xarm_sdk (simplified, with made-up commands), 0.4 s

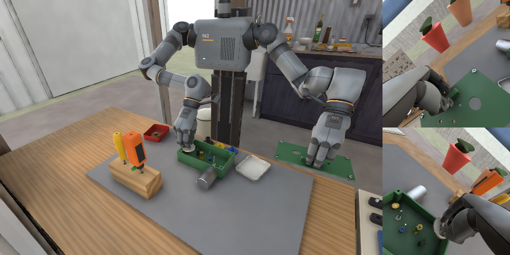R 600 43 100, -2 1 -100, 99 -12 -2, 6, tips 16 36 123, 25 59 125, 6 57 124, -13 42 57. L 615 446 162, 0 0 -100, -99 16 0, 6, tips 18 -37 124, 25 -60 124, 6 -58 124, -13 -38 60. Camera 1143 325 548, -76 -38 -53, -42 91 -4
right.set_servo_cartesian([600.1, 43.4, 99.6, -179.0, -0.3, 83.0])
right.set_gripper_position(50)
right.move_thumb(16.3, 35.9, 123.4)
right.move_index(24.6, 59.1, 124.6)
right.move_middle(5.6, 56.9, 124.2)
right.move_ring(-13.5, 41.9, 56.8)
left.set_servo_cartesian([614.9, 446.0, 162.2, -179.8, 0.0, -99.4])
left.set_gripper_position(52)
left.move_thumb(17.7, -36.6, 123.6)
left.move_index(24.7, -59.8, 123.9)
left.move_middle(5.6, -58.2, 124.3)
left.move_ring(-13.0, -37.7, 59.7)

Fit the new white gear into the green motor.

right.set_servo_cartesian([595.8, 134.8, 98.1, -179.5, -0.3, 80.8])
right.set_gripper_position(0)
right.move_thumb(18.2, 50.3, 118.2)
right.move_index(23.7, 50.9, 121.8)
right.move_middle(5.6, 50.6, 121.4)
right.move_ring(-13.2, 41.1, 57.2)
left.set_servo_cartesian([614.5, 446.0, 163.8, -179.9, 0.0, -99.4])
left.set_gripper_position(0)
left.move_thumb(21.8, -66.2, 110.3)
left.move_index(23.7, -45.9, 118.3)
left.move_middle(5.6, -44.0, 117.4)
left.move_ring(-13.3, -38.0, 59.2)
